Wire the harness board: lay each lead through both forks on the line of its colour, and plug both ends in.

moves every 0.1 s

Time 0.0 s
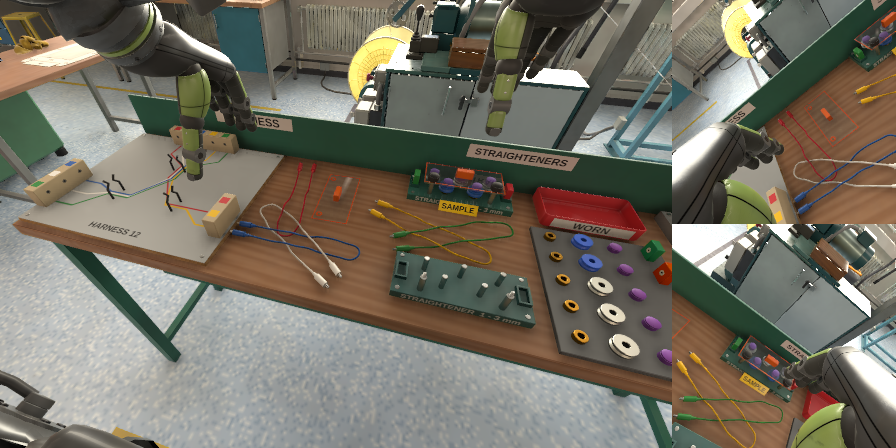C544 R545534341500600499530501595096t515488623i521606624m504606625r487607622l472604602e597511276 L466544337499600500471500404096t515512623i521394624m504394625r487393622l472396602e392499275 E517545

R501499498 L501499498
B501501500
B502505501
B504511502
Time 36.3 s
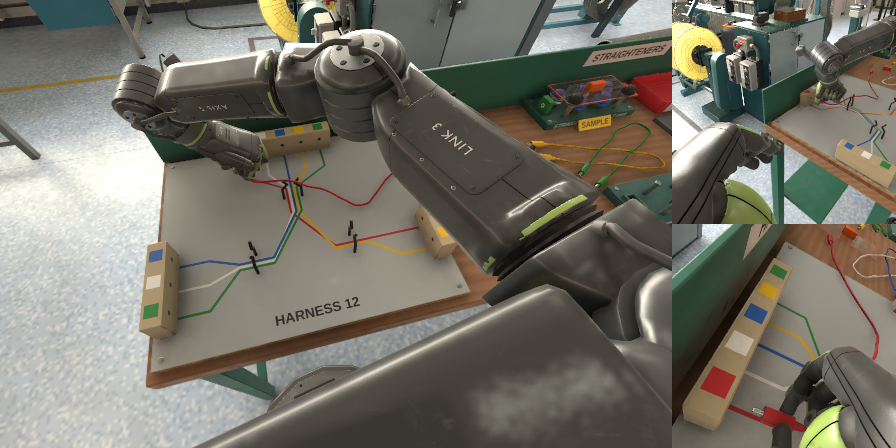C556 R455610361486598516598512515001t518535606i519556608m506545563r490543555l478542550e508546331 L360554280559580488470507405096t515512623i521394624m504394625r487393622l472396602e372526209 E477557

R513499503503499499500
R520500504504499498500
R525500505505499497500
R529502506505499496500
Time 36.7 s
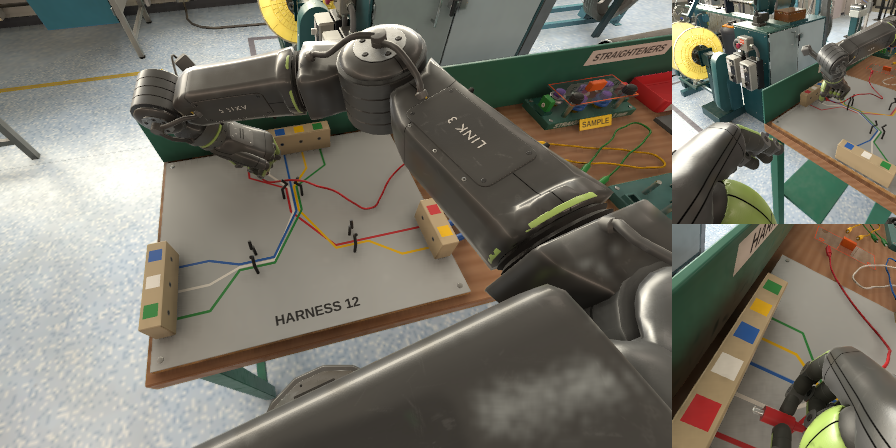C556 R461610363488597520598509517001t518535606i519556608m506545563r490543555l478542550e515546334 L360553280559580487470507405096t515512623i521394624m504394625r487393622l472396602e372526209 E477557

R528503506505499496500
R524504505504500496500
R519503504502500496500
R513502503
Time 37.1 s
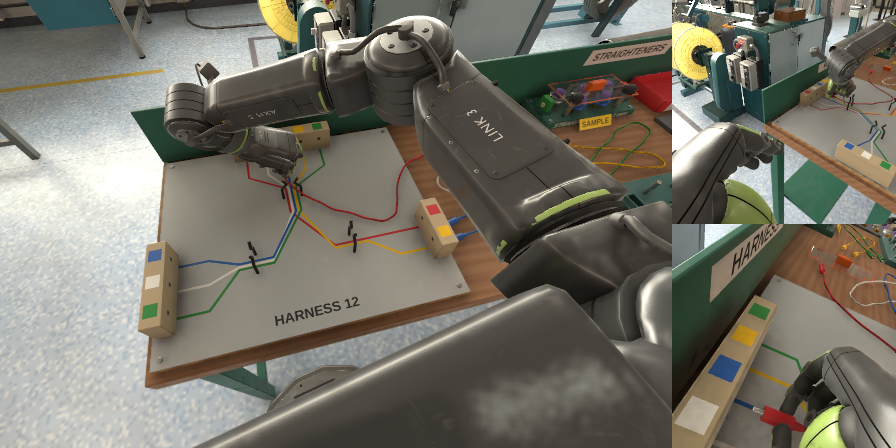C556 R473612366494596526598501518001t518535606i519556608m506545563r490543555l478542550e521546337 L360553280559580488470507405096t515512623i521394624m504394625r487393622l472396602e372526209 E477557

R507501501501500499500
hold
hold
hold
R498498498499500501500
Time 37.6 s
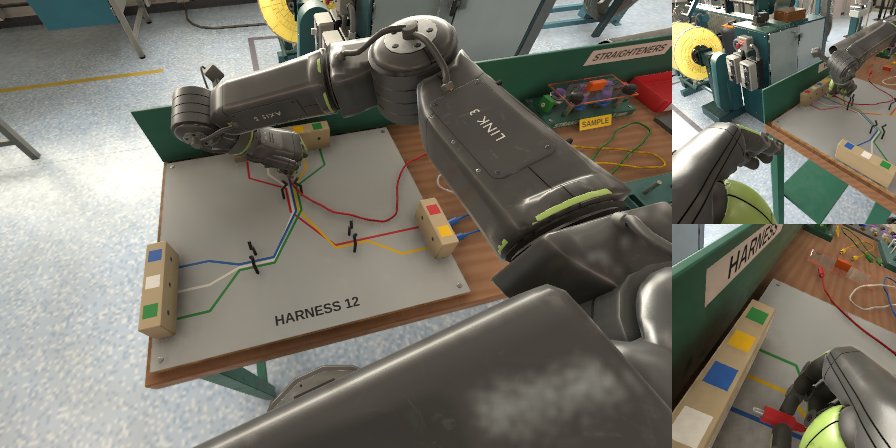C556 R475612367495596527598500518001t518535606i519556608m506545563r490543555l478542550e522546337 L360553280559580487470507405096t515512623i521394624m504394625r487393622l472396602e372526209 E477557

R493498497498500502500
R487497496497501503500
R481497494497501503500
R476497493496501504500
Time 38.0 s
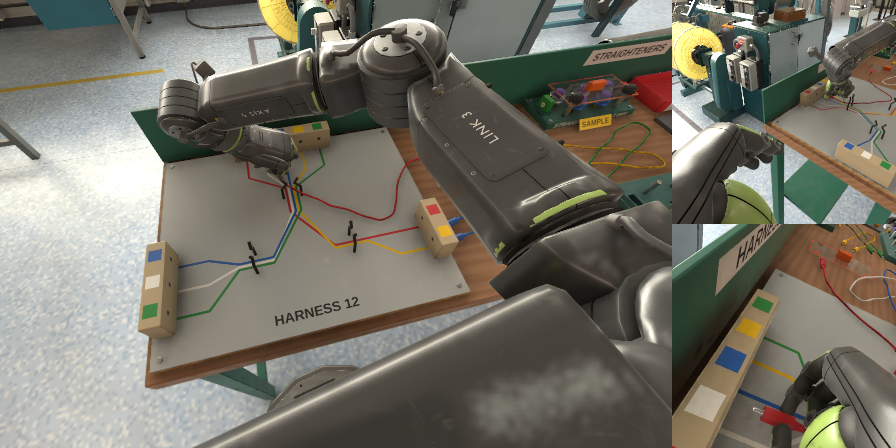C556 R469612365492597523598504517001t518535606i519556608m506545563r490543555l478542550e518546336 L360553280559580487470507405096t515512623i521394624m504394625r487393622l472396602e372526209 E477557

R474497494496502505500
R476496495497503505500e479508490 Le500499502
R481497496498502504500t502516490i503485490e482511491
R488499498499502502500t502518489i503484489e486509492
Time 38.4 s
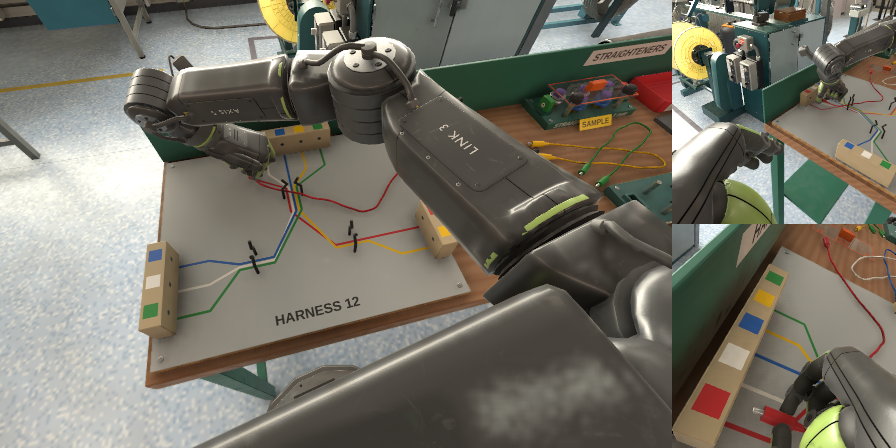C556 R458611363487597519598511514001t518535606i519556608m506545563r490543555l478542550e510549332 L360553280559580487470507405096t515512623i521394624m504394625r487393622l472396602e372526209 E477557

R493499498
R498498498500500501500t502517490
hold
R502499500
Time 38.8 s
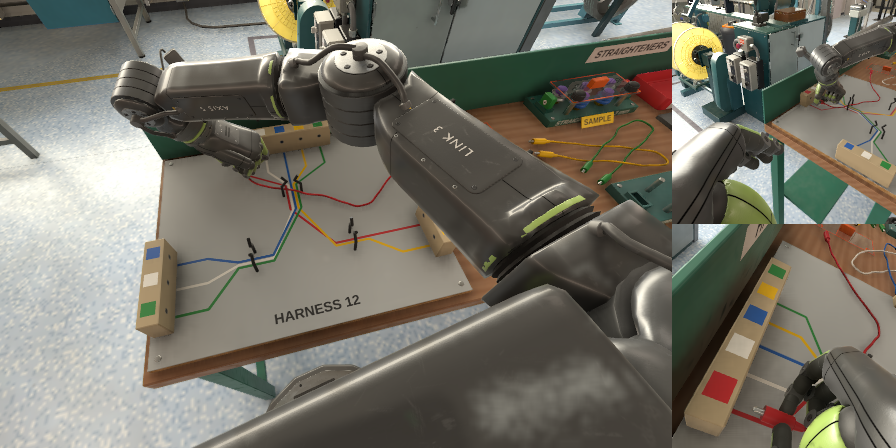C556 R455609363486597519598512513001t518535606i519556608m506545563r490543555l478542550e509548331 L360551280559580488470507405096t515512623i521394624m504394625r487393622l472396602e372525209 E477557

hold
Le499496501
R501500502499500500500
R501501505498500500500
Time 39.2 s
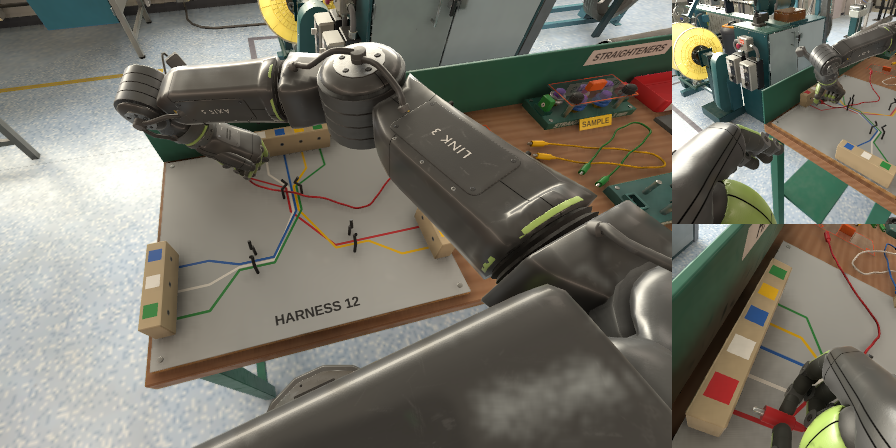C556 R455611363486597518598512513001t518535606i519556608m506545563r490543555l478542550e508549330 L360553281559580488470507405096t515512623i521394624m504394625r487393622l472396602e372526209 E477557

R501502507497500499500
R500500508497500499500
R500500508498501500500
R500500508500503501500
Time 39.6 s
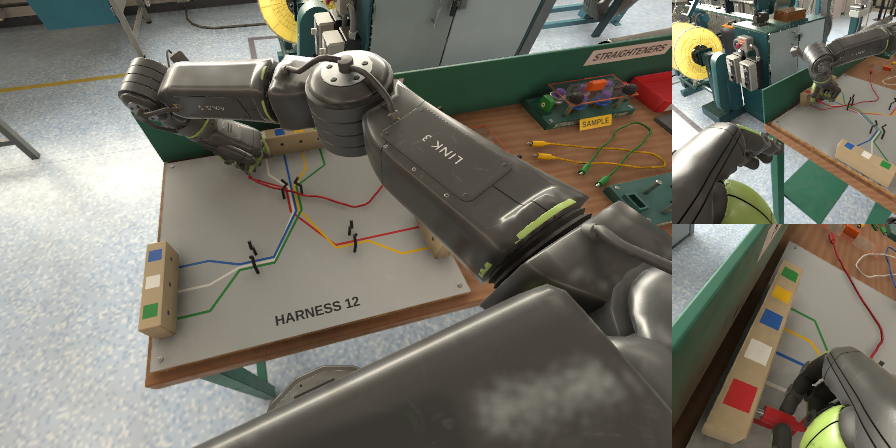C556 R455612366487598514599512512001t518535606i519556608m506545563r490543555l478542550e505550328 L360553280559580487470507405096t515512623i521394624m504394625r487393622l472396602e372526209 E477557

R499499508501505501500
R499499509501506501500t503519488i503482487
R498500511501507501500t504521487i504480486
R499500512502507500500t505523485i505478484
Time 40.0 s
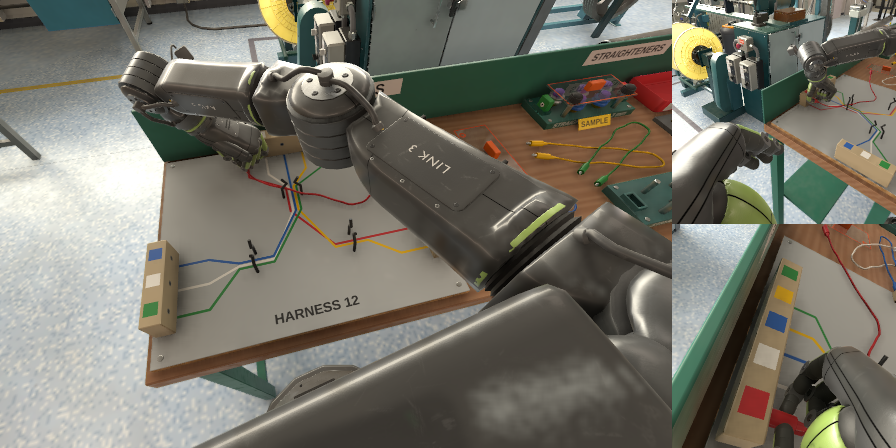C556 R453612370487598515599513503000t516536605i519557608m506545563r490543555l478542550e499552325 L360553281559580488470507405096t515512623i521394624m504394625r487393622l472396602e372526210 E477557

R499500511502505500500
R500500511501504501500t506522486
R500500510501502501500
R501500508
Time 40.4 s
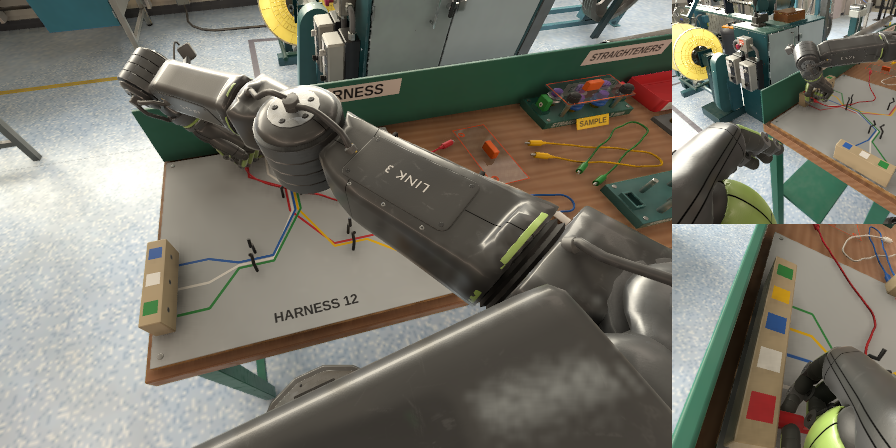C556 R452612372488598517599513497000t511538604i518558608m506545563r490543555l478542550e491554319 L360553281559580488470507405096t515512623i521394624m504394625r487393622l472396602e371526211 E477557

R501500507
hold
hold
R501500506t508515491i504481488
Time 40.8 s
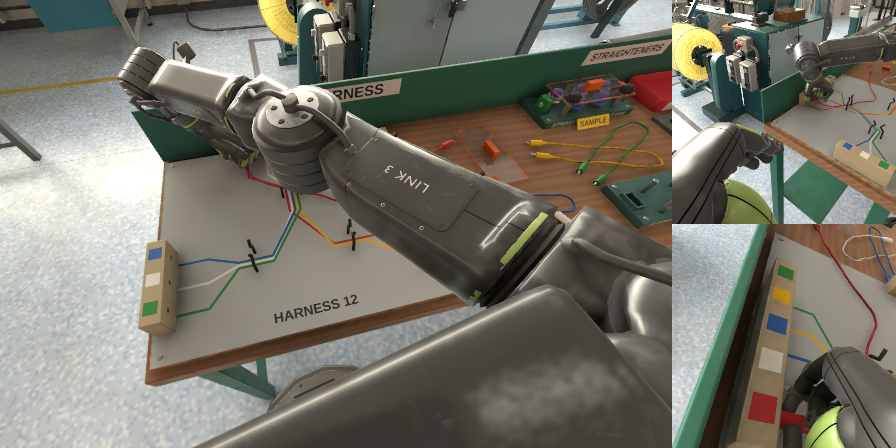C556 R452612372488598518599513497000t510539604i518558608m506545563r490543555l478542550e491553319 L360553281559580488470507405096t515512623i521394624m504394625r487393622l472396602e371526211 E477557

R501500505501498500500t503505498i501493497
R502499504500496500500t500499500i500501500
R503497501500494500500t500496501i500502500
R505490498500495500500t500495501i500503500
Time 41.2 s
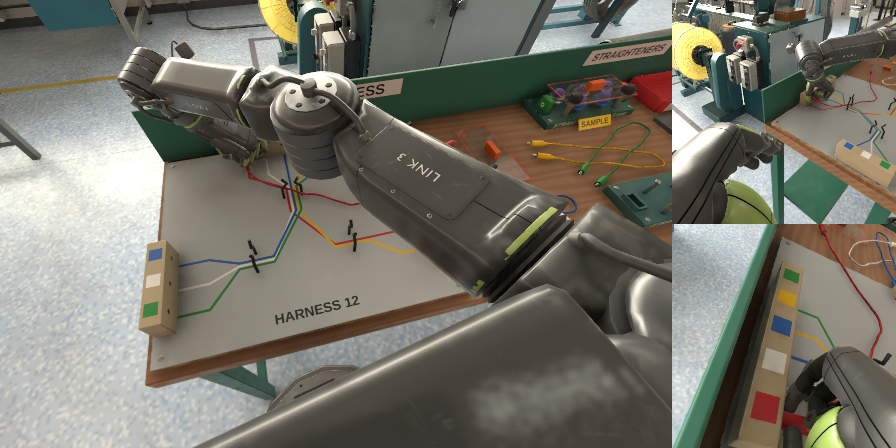C556 R453611372487598518599513502001t510537604i518560609m506545563r490543555l478542550e498552323 L360553281559580487470507405096t515512623i521394624m504394625r487393622l472396602e372526210 E477557

R510481496500497500500t504491502i499506499m500499505r500498504l501498504
R519472496499501500500t506493502m500498507r500499503l500499503
R529469499499505499500t506496501i500503499m500498507r500498507l501498506
R541474505499510499500m500500506r500499504l500499503
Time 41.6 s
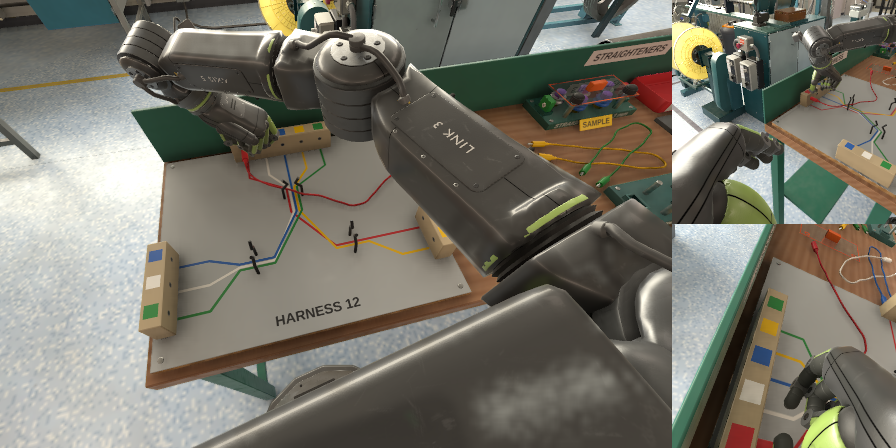C556 R459603370487598517599513502011t514529606i517566608m506544568r490542559l478540553e509545331 L360553280559580487470507405096t515512623i521394624m504394625r487393622l472396602e372526209 E477557

R550481509498514499500t502500500i500499500m500500505l501498503e536479517
R556489511498516498500r500500502l501499503e537473513
R559495510498517498500l501500502e537474510
R561498509498517498500r500500502e538482509
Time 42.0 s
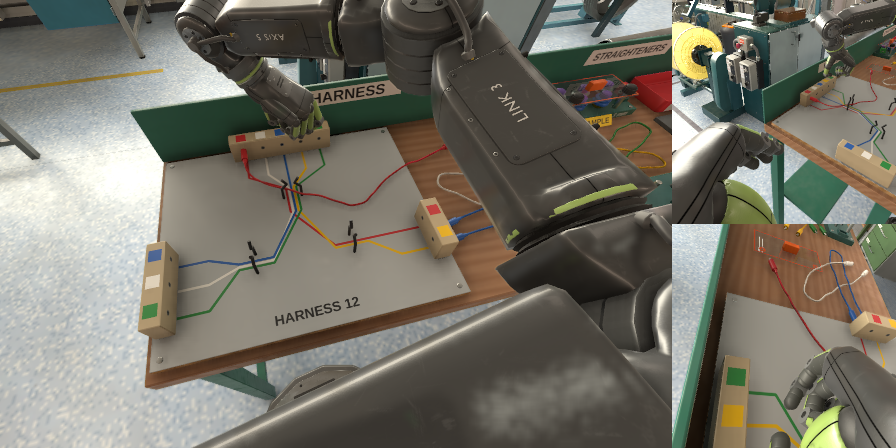C556 R484596375494598517597510478011t517529606i517565608m506543574r490541563l479538558e527534337 L360553280559580487470507405096t515512623i521394624m504394625r487393622l472396602e372526209 E477557

R561499509498517498500r500500502l500500501e538486506
R562499510497518498500l500500501e537492505
R560499510497518499500r500500502
R560499510497517499500
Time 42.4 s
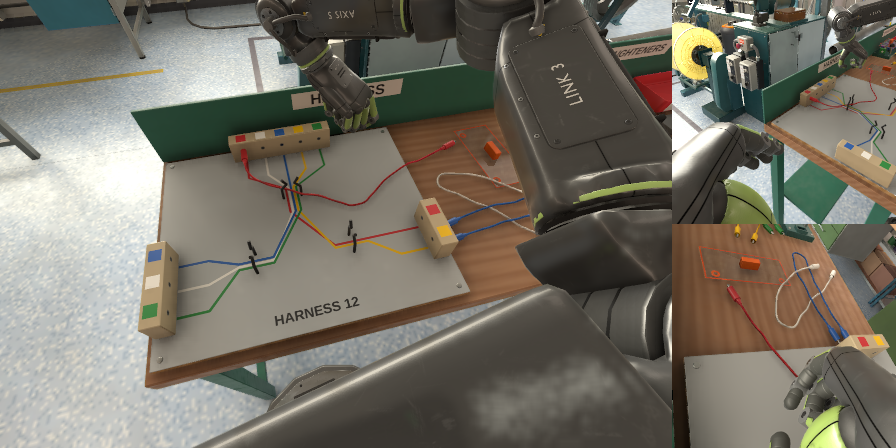C556 R510596379500599514588507452011t517529606i517565608m506543574r490541565l479539559e545530340 L360553280559580488470507405096t515512623i521394624m504394625r487393622l472396602e372526209 E477557

R561500510497517499500
R560502509498517499500
R558507509498517499500
R554515509497516499500
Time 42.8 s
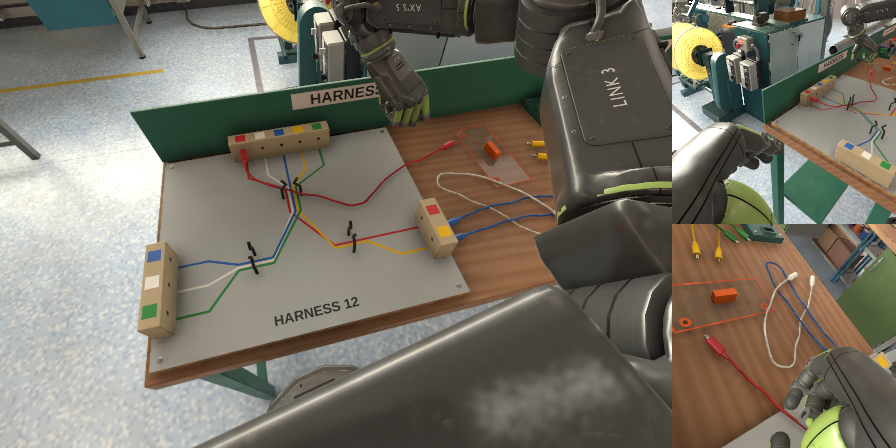C556 R536598383504599510572504431011t517529606i517565608m506543574r490540566l479539559e560533340 L360553280559580488470507405096t515512623i521394624m504394625r487393622l472396602e372526209 E477557

R551523508498514499500
R543527507499512499500
R535527506499510500500
R524521503499507500500
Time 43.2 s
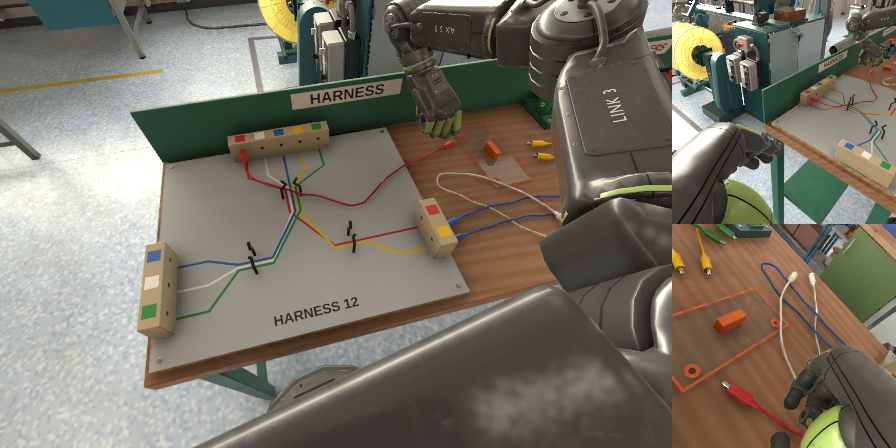C556 R553608385507600506559501419011t517529606i517565608m506543574r490540566l479539559e567541339 L359553280559580488470507405096t515512623i521394624m504394625r487393622l472396602e371526209 E477557

R515513501499504500500
R507505500
hold
R501499500
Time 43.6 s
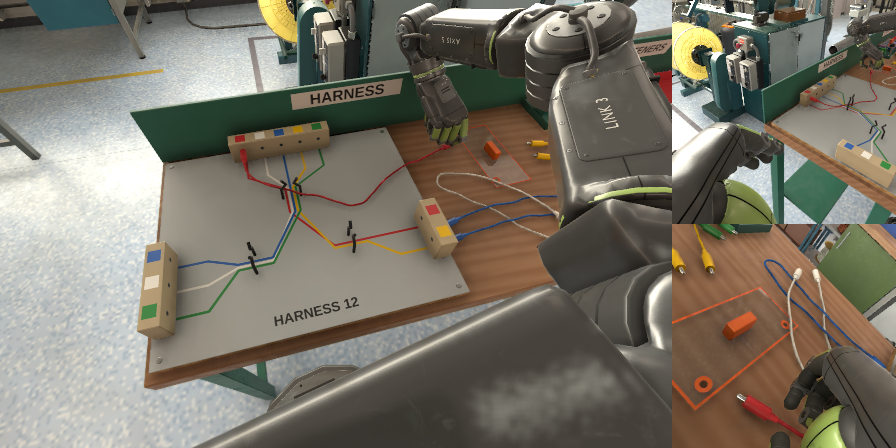C556 R559613386507600504555500416011t517529606i517565608m506543574r490540566l479539559e567543339 L359553280559580487470507405096t515512623i521394624m504394625r487393622l472396602e372526209 E477557

hold
hold
R504503498
R508507498501501500500
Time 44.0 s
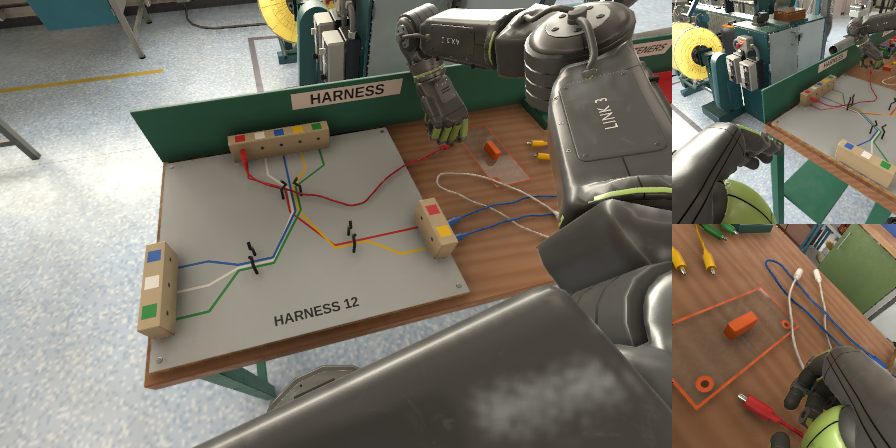C556 R559613386507600505555500417011t517529606i517565608m506543574r490540566l479539559e567544339 L359553280559580487470507405096t515512623i521394624m504394625r487393622l472396602e372526209 E477557

R512512498501502500500
R512515499
R508513500500501500500
R503508499
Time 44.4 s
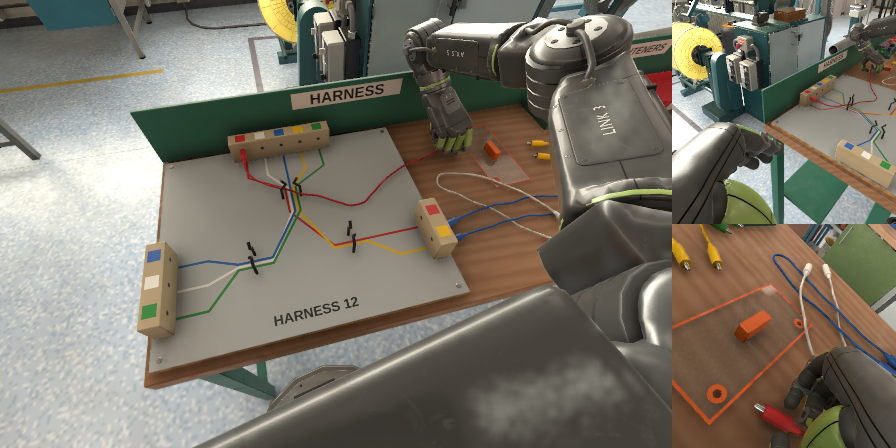C556 R564619386507600505553500415011t517529606i517565608m506543574r490540566l479539559e568547339 L359553280559580487470507405096t515512623i521394624m504394625r487393622l472396602e371526209 E477557

R501503499 L501499499
hold
hold
hold
Rt501505500i501495500
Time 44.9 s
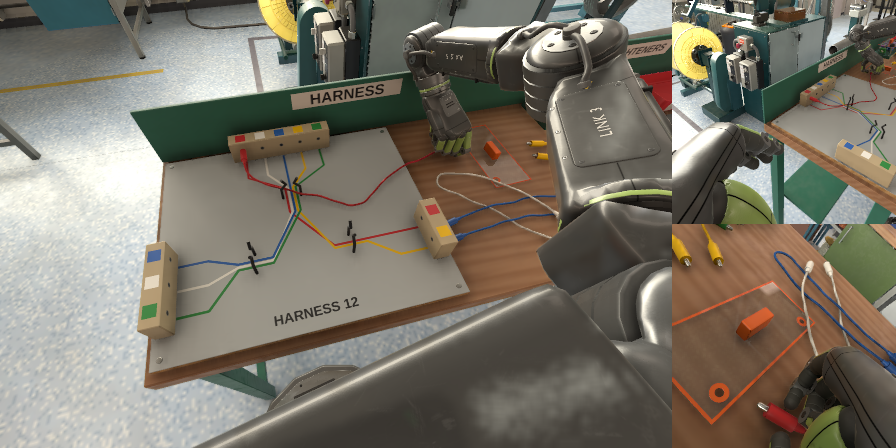C556 R564620386507600505553500415010t517529606i518565608m506543574r490540566l479539559e568547339 L359553280559580487470507405096t515512623i521394624m504394625r487393622l472396602e371526209 E477557

hold
Ri500495500
Rt500502500i500495500
Ri501495500
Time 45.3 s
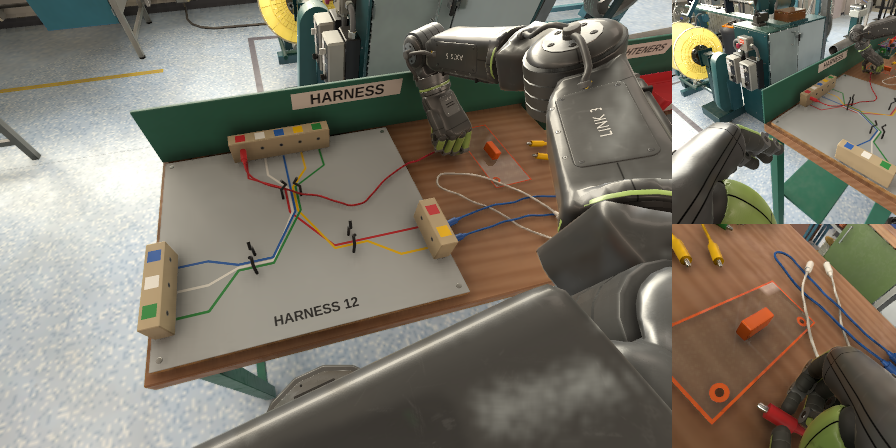C556 R564620386507600505553500415003t518533607i518559608m506543574r490540566l479539559e568547339 L359553280559580487470507405096t515512623i521394624m504394625r487393622l472396602e372526209 E477557

Rt500498500i500499500
Rt501507496i502493496m500500499r500500498l500500499
Rt502517490i503485490m500500497r500500497l501500498
Rt503523485i504480485l501500497
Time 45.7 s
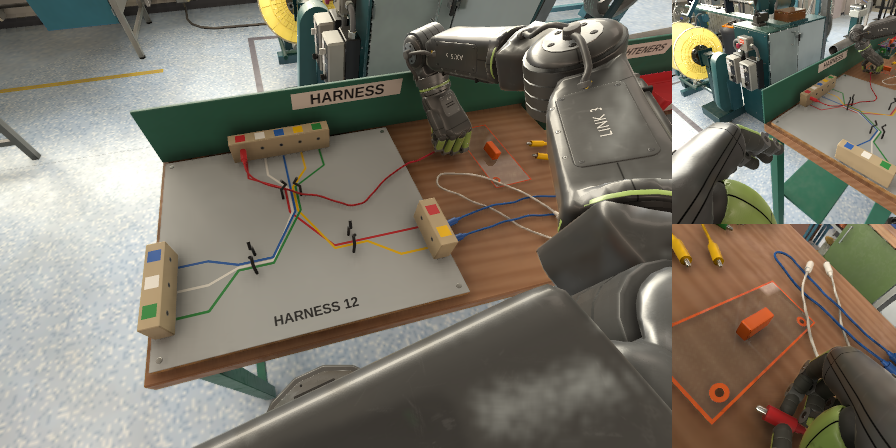C556 R564620386507600505553500415000t518535605i519557607m506543573r490541565l479539558e568547339 L359553280559580487470507405096t515512623i521394624m504394625r487393622l472396602e372526209 E477557

Rt503521487m500500497r500500497
R501495499t503522487i505479485m500500497r500500497l501500497
R501489499m500500497
R500479498501501500500m500500497r500500497l500500498
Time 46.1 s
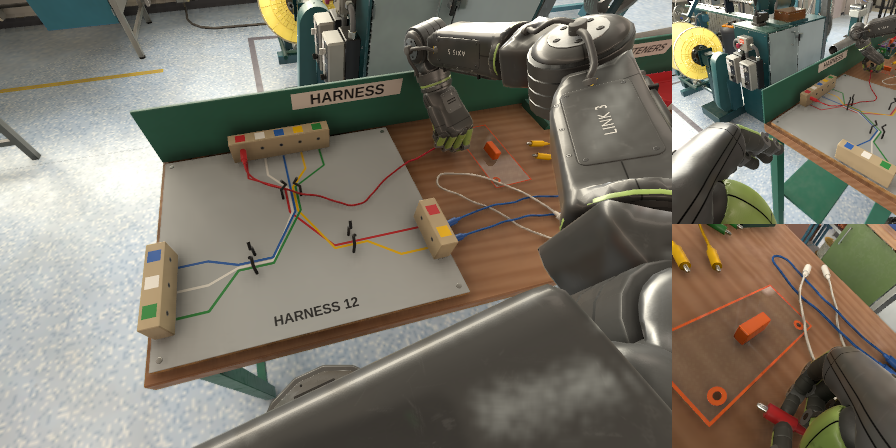C556 R564617386507600505553501415000t518536605i519557607m506544569r491540561l480539555e569546339 L359553280559580487470507405096t515512623i521394624m504394625r487393622l472396602e372526209 E477557

R497468495501501501500m500500497l500500498e508480497
R493459489502502501500i505478484m500500497r499500497l500501498e513473494
R487455481503503501500
R481456474503503502500m500500497r500501498l500501499
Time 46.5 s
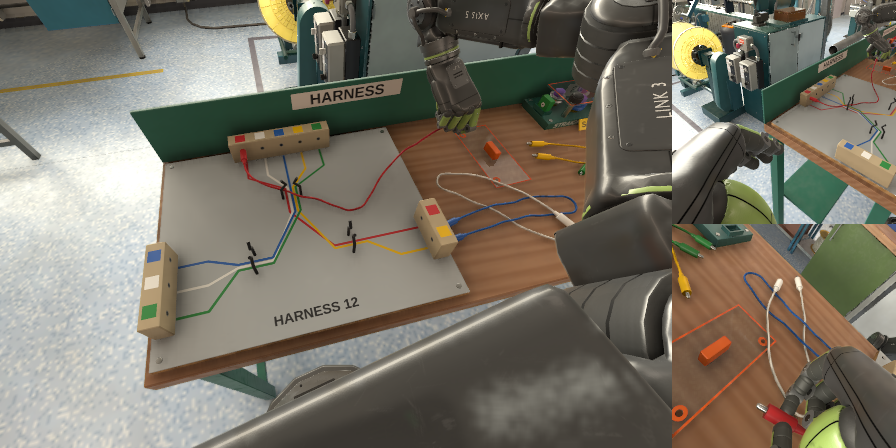C556 R560602382506599508551504414000t518536605i519556608m507544565r490540558l479540553e576535336 L359553280559580487470507405096t515512623i521394624m504394625r487393622l472396602e372526209 E477557

R476459468503503503500
R473460465503504503500
R472461464503504502500m500501499r499501499l500501499
R472461464503504502500e504475490
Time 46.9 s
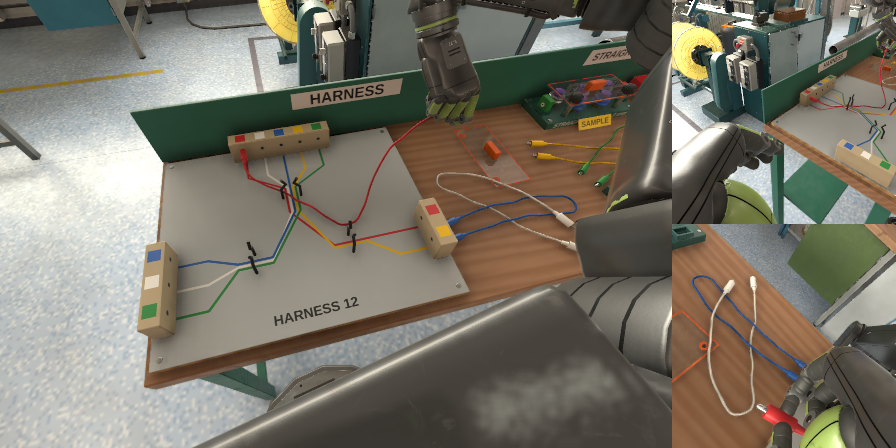C556 R546583366503599514545511412000t518536605i519556608m507544563r490541557l479541552e583527331 L359553280559580487470507405096t515512623i521394624m504394625r487393622l472396602e371526209 E477557

R471461464503504502500e499471490
R471461464503504502500m500501500r500501499l500501499e497475491
R470462464503503502500e495478493
R468463466503503503500e490478494
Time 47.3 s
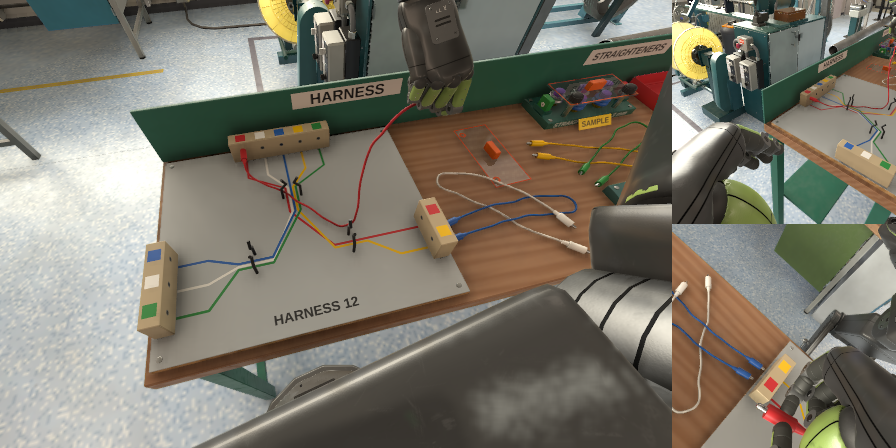C556 R535568353502598519541517410000t518536605i519556608m507545563r490542556l478542551e583515327 L359553280559580487470507405096t515512623i521394624m504394625r487393622l472396602e372526209 E477557

R465463468503504503500
R463464470503504502500
R461464471503504502500
R462467470503504502500
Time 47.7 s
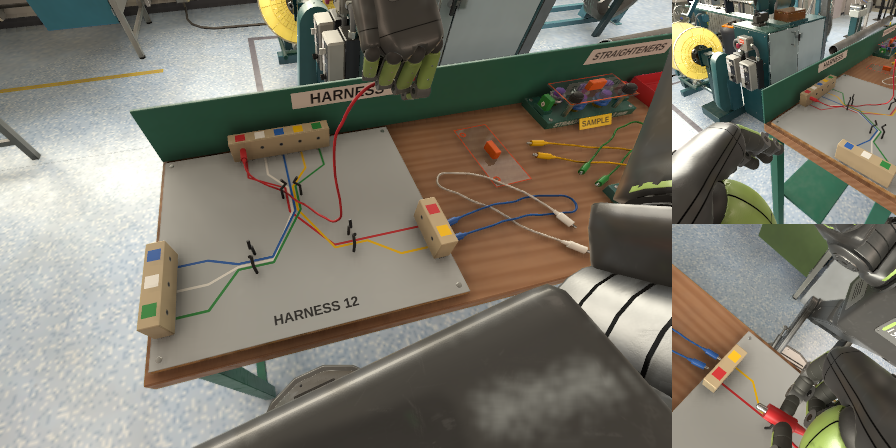C556 R516550338501597525534524409000t518536605i519556608m507545563r490542556l478542551e574505325 L359553280559580487470507405096t515512623i521394624m504394625r487393622l472396602e372526209 E477557

R465470468503504501500e474475491
R470476463501504500500e475475489
R475483455499504499500
R480490453498503498500
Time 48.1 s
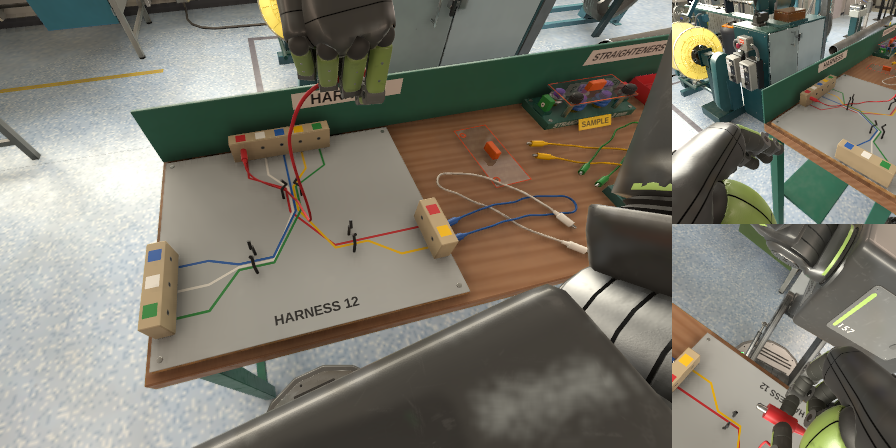C556 R503541321504596527529525408000t518536605i519556608m507545563r490542556l478542551e564494320 L360553280559580487470507405096t515512623i521394624m504394625r487393622l472396602e372526209 E477557

R486495456498503497500
R491497464498503498500
R495499475498502499500
R499499486
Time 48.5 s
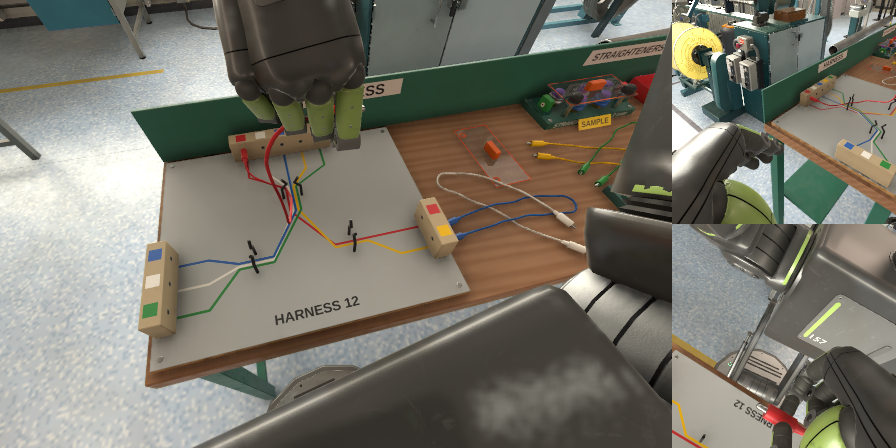C556 R499540307508597525527522406000t518536605i519556608m507545563r490542556l478542551e558490317 L360553281559580488470507405096t515512623i521394624m504394625r487393622l472396602e372526210 E477557

R501499495499500500500
hold
hold
hold
hold
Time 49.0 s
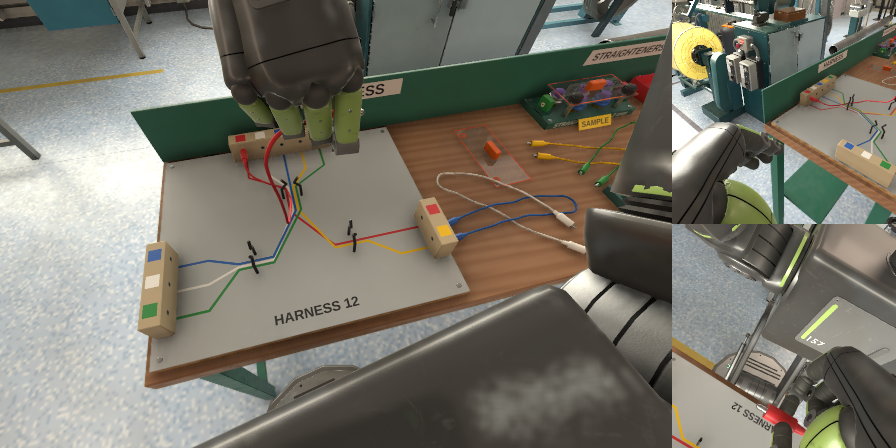C556 R499540307508597524527521406000t518536605i519556608m507545563r490542556l478542551e558490317 L360553281559580487470507405096t515512623i521394624m504394625r487393622l472396602e372526209 E477557

hold
R502506497499500500500
R504515494
R506528491499501499500
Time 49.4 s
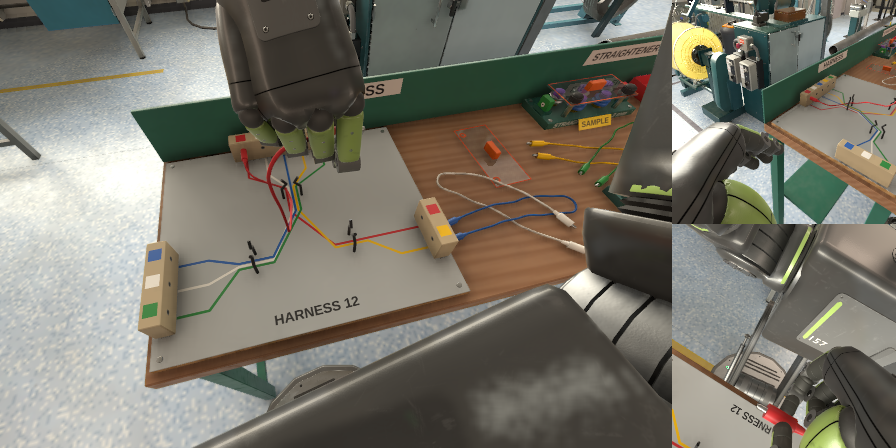C556 R499543306508597523527520406000t518536605i519556608m507545563r490542556l478542551e558491318 L360553281559580487470507405096t515512623i521394624m504394625r487393622l472396602e372526209 E477557

R507539487498502498500e498507507
R507549486497502497500e495510511
R507556487496501497500e490515515
R507560492496501497500e486520518
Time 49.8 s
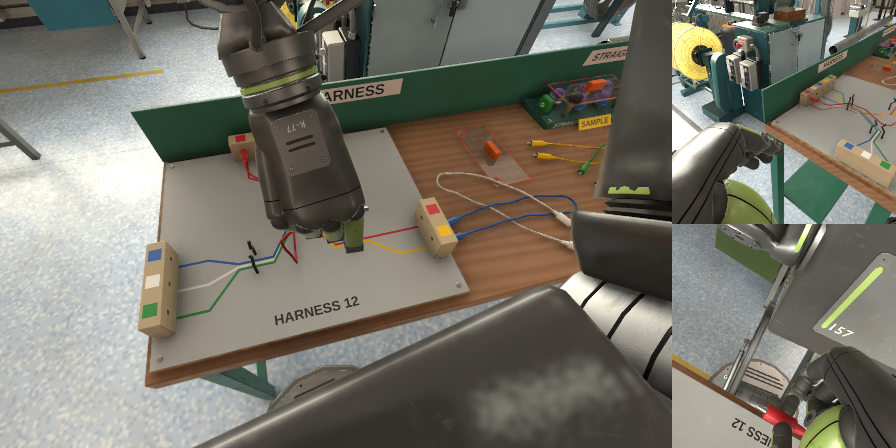C556 R502568300514597518525514404000t518536605i519556608m507545563r490542556l478542551e556496323 L360553281559580488470507405096t515512623i521394624m504394625r487393622l472396602e372526210 E477557

R505561499497502496500e482524520
R500559508496503496500e477529521
R495555516495504495500
R491548526495506495500
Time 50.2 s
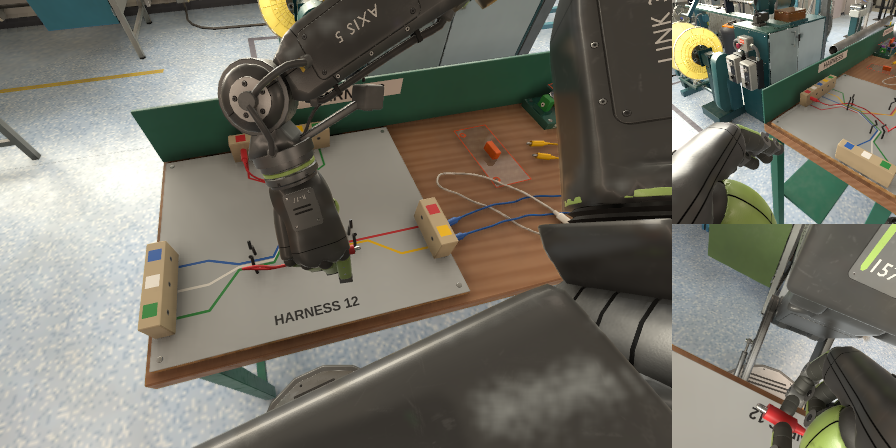C556 R502591303522597512522507403000t518536605i519556608m507545563r490542556l478542551e546508332 L360553281559580488470507405096t515512623i521394624m504394625r487393622l472396602e372526209 E477557

R491538533495508496500i505478483r500501500
R499524537496509498500
R509511536498507499500e513519508
R519502529499505500500e523515506
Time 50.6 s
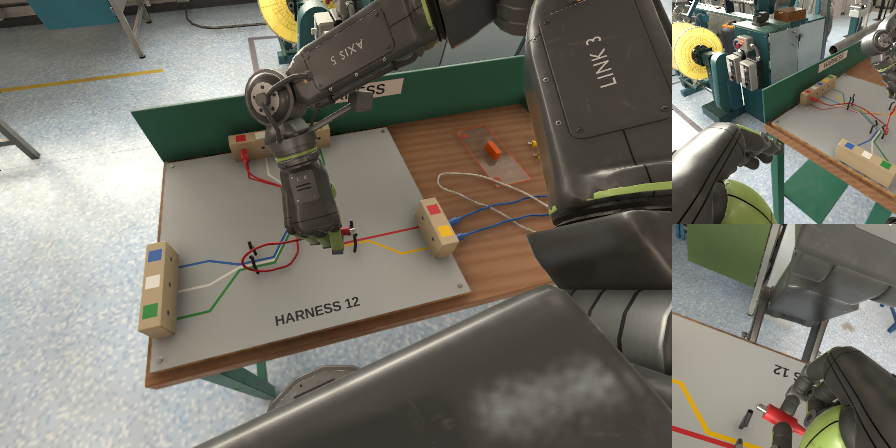C556 R503603319527596502509499400000t518536605i519556608m507545563r490543556l478542551e546520337 L360553280559580487470507405096t515512623i521394624m504394625r487393622l472396602e372526209 E477557

R526499520e527509503
R526500513501500500500e525509502
R523504508e521512502
R520506506501498500500e515510501
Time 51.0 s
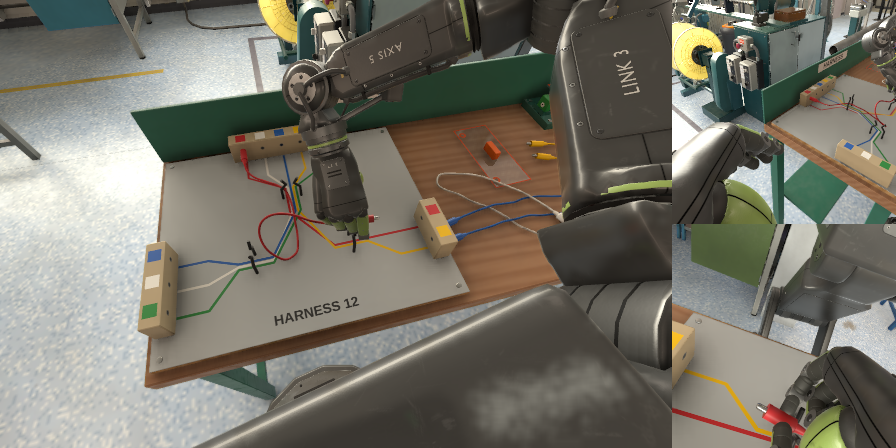C556 R512604324527596502508500400000t518536605i519556608m507545563r490543556l478542551e557525338 L360553280559580488470507405096t515512623i521394624m504394625r487393622l472396602e372526209 E477557

R518505504500497500500
R518505503500496500500
R518506503500495500500
R517507502500495499500e510507500
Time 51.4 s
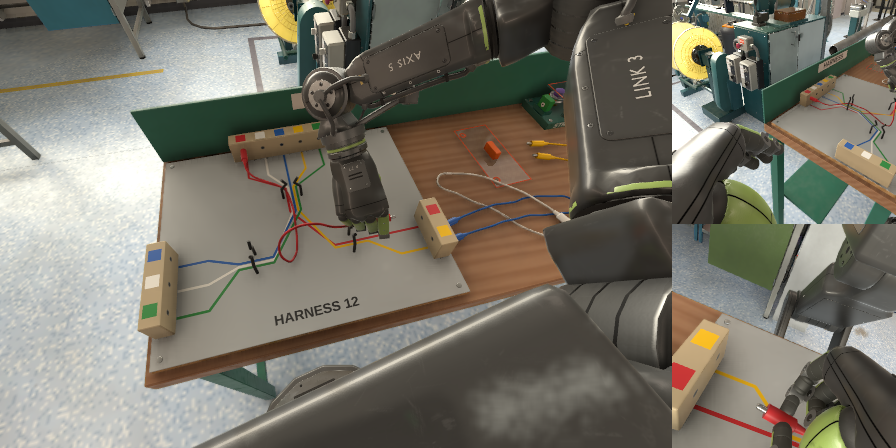C556 R520607326527596504515500401000t518536605i519556608m507545563r490543556l478542551e563527338 L360553280559580487470507405096t515512623i521394624m504394625r487393622l472396602e372526209 E477557

R516508501501494500500e511514501
R515508501501494502500
R515507501502495504500
R514504501504496506500
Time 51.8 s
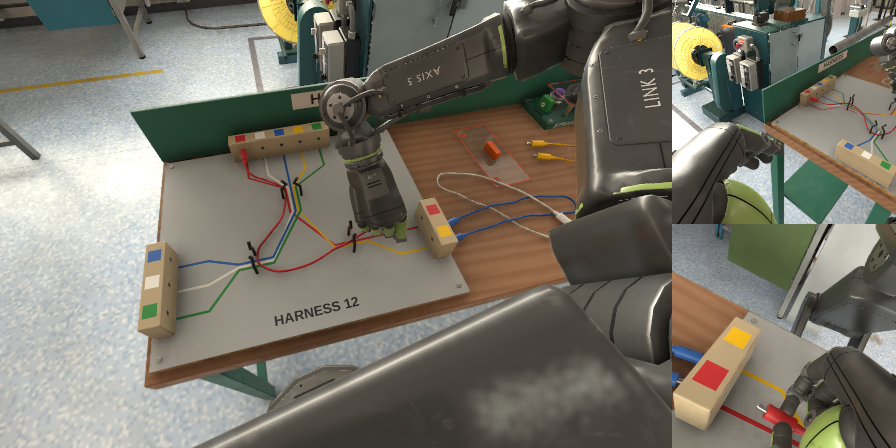C556 R526611327523597508524503403000t518536605i519556608m507545563r490543556l478542551e569531337 L360553280559580487470507405096t515512623i521394624m504394625r487393622l472396602e372526209 E477557

R511501502505497509500
R508498502504497509500
R506497502504498507500
R503497502502500504500t502521488i505478482
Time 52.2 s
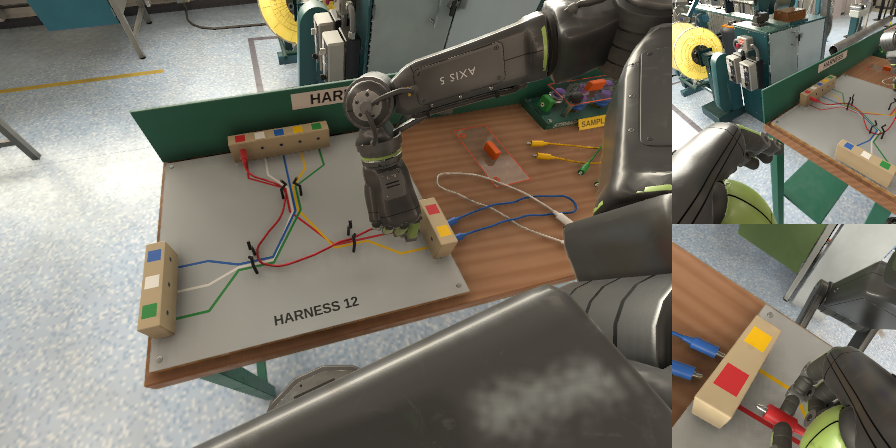C556 R528611328511598515526512404000t518536605i519556608m507545563r490543556l478542551e578531334 L359553280559580488470507405096t515512623i521394624m504394625r487393622l472396602e371526209 E477557

hold
R501500500500500500500
hold
hold
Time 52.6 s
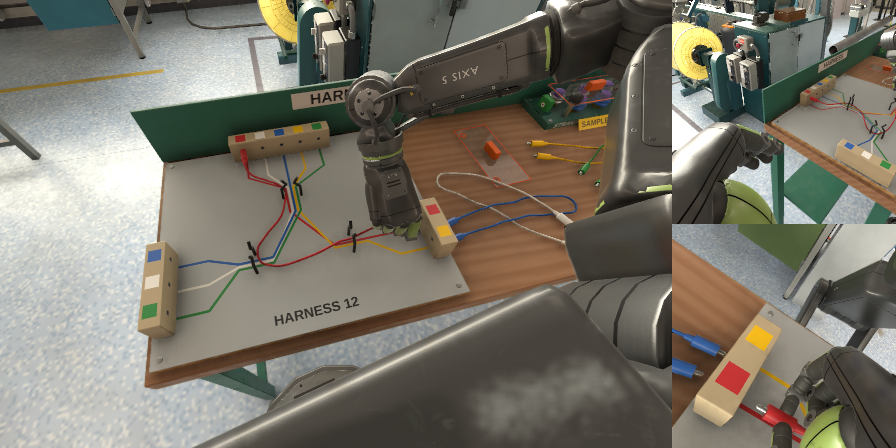C556 R528611328511598515526512404000t518536606i519556608m507545563r490543556l478542551e579531334 L359553280559580487470507405096t515512623i521394624m504394625r487393622l472396602e372526209 E477557

R504500499
R506501499501501499500
R508502499501502498500
R509502500
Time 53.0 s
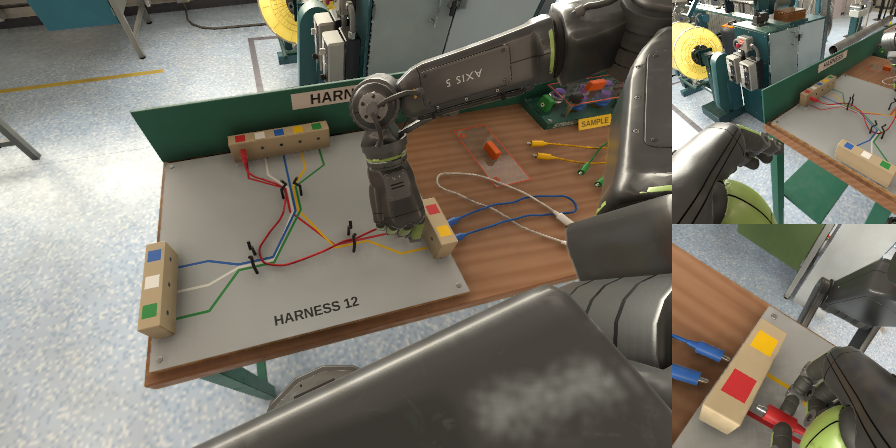C556 R531611328513598516524512404000t518536606i519556608m507545563r490543556l478542551e580531334 L359553280559580487470507405096t515512623i521394624m504394625r487393622l472396602e372526209 E477557

R510501501500502500500
R510500501500503500500e511506496
R510500502500504500500e511508496
R512500503500506499500e513507495
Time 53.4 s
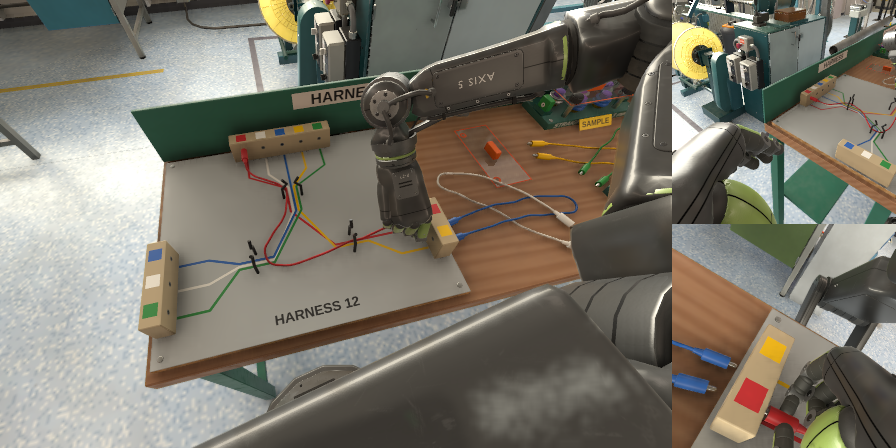C556 R534612329513598515519512403000t516536605i519557608m507545563r490543556l478542551e585533332 L360553280559580488470507405096t515512623i521394624m504394625r487393622l472396602e372526209 E477557

R514500504500507499500e514506494
R515501504500507500500e511503494
R513501504500506500500e509501495
R513501503500505499500t506521486i505478484e508503496
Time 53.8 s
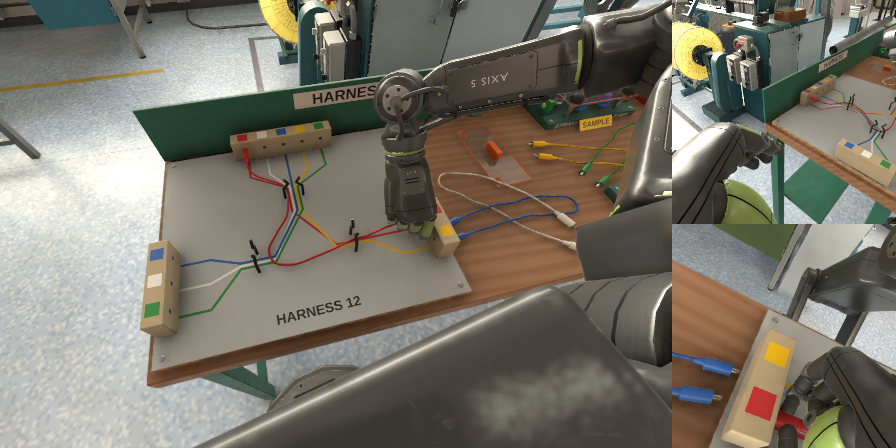C556 R537612330515598514510512401000t513537605i519557608m507545563r490543556l478542551e590534330 L360553281559580487470507405096t515512623i521394624m504394625r487393622l472396602e373526209 E477557

R512501503e506503497
Re504501498
hold
hold
R510501502500499500500t507516491i504482488
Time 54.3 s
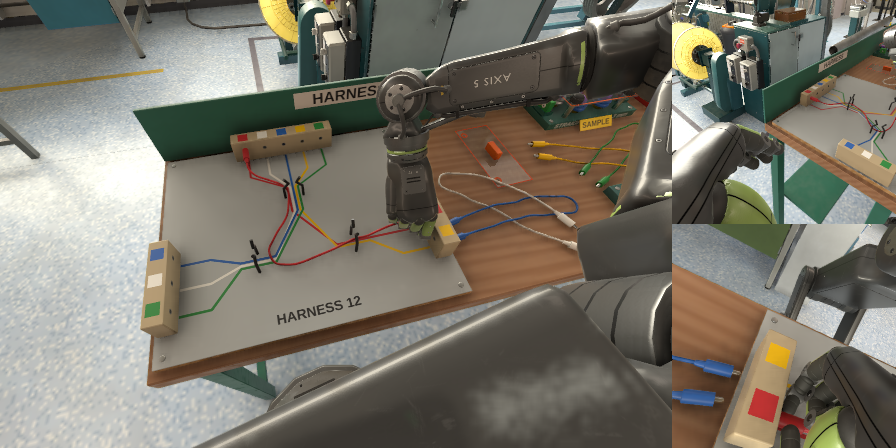C556 R537611330515598513508512401000t511537605i518557608m507545563r490543556l478542551e591535330 L360553281559580488470507405096t515512623i521394624m504394625r487393622l472396602e373526209 E477557

R509501501500498500500t502506498i501493497
R507501500500497500500t500499500i500501500
R504500499499495500500t501496501i500503500
R500497498499494500500t502495501i500505500
